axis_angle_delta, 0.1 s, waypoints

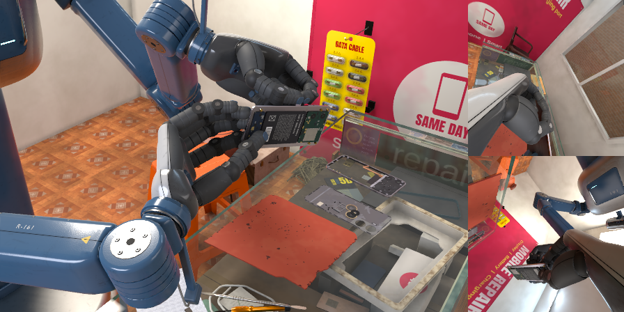R 846 46 229, 33 91 26, -94 34 0, 1, tips 21 54 177, 30 76 177, 6 76 178, -18 75 173, -39 75 155. L 889 133 264, 90 -32 -28, -24 -92 30, 0, tips 24 -57 154, 26 -75 156, 9 -63 97, -14 -59 86, -31 -57 78. Camera 1224 -500 603, -51 68 -53, 80 60 1

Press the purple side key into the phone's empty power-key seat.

right position: -0.1 -0.1 0.0; rotation: 0.53 0.52 0.67 0.1; gripper: 0.0; thumb: -0.1 2.5 -1.0; index: -0.1 -1.6 -0.7; middle: 0.0 -0.6 -0.3; ring: 0.1 -0.3 -0.1; little: 0.0 0.1 0.0
left position: -0.2 0.3 0.6; rotation: 0.84 -0.24 -0.49 1.2; gripper: 0.0; thumb: 0.0 0.7 0.5; index: -0.1 -0.6 0.5; middle: 0.0 0.1 0.2; ring: 0.0 0.1 0.2; little: 0.1 0.0 0.2
